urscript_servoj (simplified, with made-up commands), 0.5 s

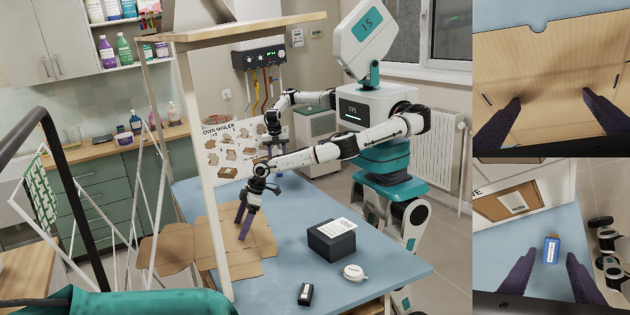R joints 87 72 -90 122 87 -87 -17, 376 -312 59, 1 0 -100, -92 39 0, 54. L joints 86 4 -106 38 89 -52 27, 732 78 19, 45 -10 -89, 21 98 0, 110. Torso joints 392. Base. Camera 1037 1250 773, -26 -90 -36, -93 33 -15
right: servoj([1.5188, 1.2489, -1.5792, 2.1219, 1.5230, -1.5264, -0.2981])
right: rq_move(148)
left: servoj([1.5084, 0.0781, -1.8505, 0.6681, 1.5461, -0.9062, 0.4629])
left: rq_move(36)
set_torso([0.392])
set_base([0.000, 0.000, 0.0000])

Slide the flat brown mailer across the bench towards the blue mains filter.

right: servoj([1.5816, 1.1721, -1.5169, 2.0835, 1.6247, -1.6152, 0.0309])
left: servoj([1.5642, 0.0914, -1.9117, 0.8414, 1.5640, -0.9881, 0.6392])
set_torso([0.388])
